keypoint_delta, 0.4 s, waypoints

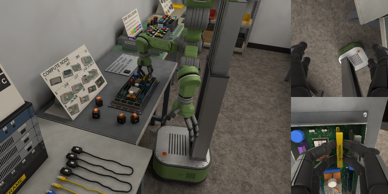R 34 795 1363, 11 99 -3, 94 -11 -32, 6, tips 18 -11 145, 18 11 145, -18 11 146, -18 -11 145. L 179 684 739, 0 100 0, -73 -1 68, 126, tips 18 74 147, 18 -74 147, -18 -74 147, -18 74 147. Base. Camera 863, 2 58 82, 100 -4 0

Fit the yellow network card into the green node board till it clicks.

R500515502512500496500500500t500512495i500483493m500481492r500517493 L499500500501500500501500500 B500500500
